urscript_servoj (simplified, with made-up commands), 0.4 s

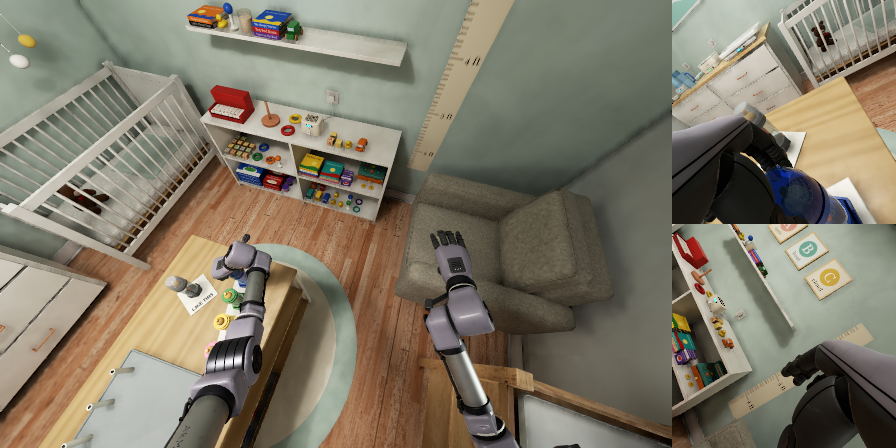R joints -25 12 128 -25 -43 16, 408 -369 1163, 42 -38 -82, 89 2 45, 96, tips 15 -12 123, 26 105 124, 5 106 125, -16 106 122, -40 102 103. L joints 30 -4 39 -43 -70 98, 564 332 948, 0 0 -100, -16 -99 0, 45, tips 15 -15 124, 23 -75 125, 5 -75 125, -12 -42 56, -28 -39 52. Torso joints 784. Base. Camera 224 -12 1800, 48 -9 -87, -19 -98 0
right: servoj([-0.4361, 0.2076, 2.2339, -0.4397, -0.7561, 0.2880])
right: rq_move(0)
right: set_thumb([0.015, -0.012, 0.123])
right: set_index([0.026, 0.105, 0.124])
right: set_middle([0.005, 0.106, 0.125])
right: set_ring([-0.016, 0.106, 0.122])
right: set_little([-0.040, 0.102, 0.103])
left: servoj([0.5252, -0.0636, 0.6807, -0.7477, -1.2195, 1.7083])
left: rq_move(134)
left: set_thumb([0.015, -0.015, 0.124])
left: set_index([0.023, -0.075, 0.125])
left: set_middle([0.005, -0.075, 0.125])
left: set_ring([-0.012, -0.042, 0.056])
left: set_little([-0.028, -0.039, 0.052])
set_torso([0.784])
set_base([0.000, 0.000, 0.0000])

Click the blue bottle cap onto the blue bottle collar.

right: servoj([-0.4383, 0.2097, 2.2348, -0.4401, -0.7561, 0.2902])
left: servoj([0.5259, -0.0646, 0.6536, -0.7545, -1.2015, 1.7271])
left: rq_move(174)
left: set_thumb([0.019, -0.051, 0.114])
left: set_index([0.022, -0.057, 0.121])
left: set_middle([0.005, -0.056, 0.118])
left: set_ring([-0.012, -0.043, 0.055])
left: set_little([-0.028, -0.040, 0.051])
set_base([0.000, 0.000, 0.0001])
